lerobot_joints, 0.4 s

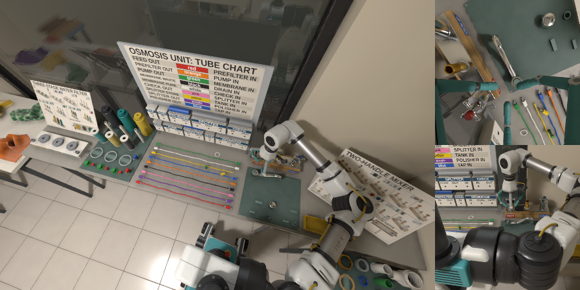R joints 89 31 -79 90 -94 99 108, 547 -61 88, 0 0 -100, -64 77 0, 41, tips 0 -27 167, 24 13 167, -24 13 167. Torso joints 311. Base. Camera 99 18 975, 47 19 -86, 36 -93 0
{"j1.pos": 89.1, "j2.pos": 31.2, "j3.pos": -79.0, "j4.pos": 89.8, "j5.pos": -94.4, "j6.pos": 98.5, "j7.pos": 108.1, "grip.pos": 24, "thumb_x.pos": 0.0, "thumb_y.pos": -27.1, "thumb_z.pos": 167.2, "index_x.pos": 23.7, "index_y.pos": 13.3, "index_z.pos": 167.3, "middle_x.pos": -23.7, "middle_y.pos": 13.2, "middle_z.pos": 167.3, "t1.pos": 311.4, "forward.pos": 0.0, "left.pos": 0.0, "turn_left.pos": 0.0}

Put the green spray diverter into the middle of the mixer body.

{"j1.pos": 89.2, "j2.pos": 31.2, "j3.pos": -79.0, "j4.pos": 89.8, "j5.pos": -94.3, "j6.pos": 98.6, "j7.pos": 108.1, "grip.pos": 92, "thumb_x.pos": 0.0, "thumb_y.pos": -94.7, "thumb_z.pos": 199.9, "index_x.pos": 80.4, "index_y.pos": 45.8, "index_z.pos": 200.7, "middle_x.pos": -80.4, "middle_y.pos": 46.3, "middle_z.pos": 200.6, "t1.pos": 311.4, "forward.pos": 0.1, "left.pos": 0.0, "turn_left.pos": 0.0}
